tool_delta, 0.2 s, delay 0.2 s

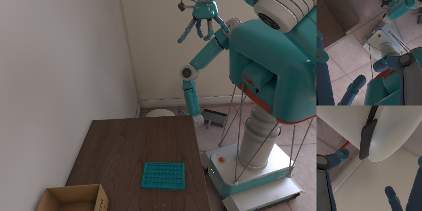R 77 909 1013, -41 55 73, -2 -80 60, 84, tips 0 -49 123, 96 0 108, 0 49 123, -96 0 108. L 147 247 707, 0 100 0, -26 0 97, 20, tips 0 17 111, 92 0 112, 0 -16 111, -96 0 108. Camera 1278, -5 61 79, 100 8 0

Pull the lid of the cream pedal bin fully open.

R514495522500500500501t500500501i500500500m500500500r500500500 L500500500500500500501i504500496m500500500r500500500
